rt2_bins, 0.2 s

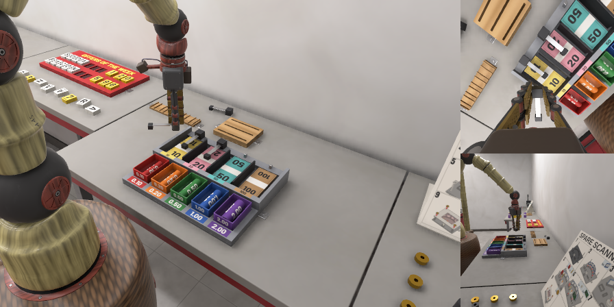R 408 300 103, 0 2 -100, -42 -91 -2, 23. Base. Camera 93 -507 630, 43 68 -60, 86 -51 4

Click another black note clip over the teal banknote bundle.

0 159 95 127 126 128 176 230 128 128 128
